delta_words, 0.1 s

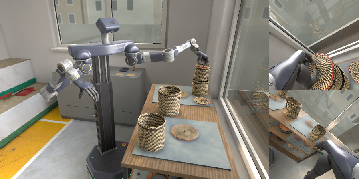R -291 490 1032, 3 100 0, 97 -3 -23, 96, tips 15 -12 123, 21 106 124, 4 106 125, -13 107 122, -28 104 102. L 620 454 1638, 6 100 1, -100 6 -4, 2, tips 19 -34 106, 19 -57 109, 7 -45 63, -10 -43 56, -22 -42 51. Base. Camera 752, 0 39 92, 100 1 0

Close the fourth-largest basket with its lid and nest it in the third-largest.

R right 0t500500500 L down 11 close 2t501485491i502515490m500500500r500501500l501501501 B500500500
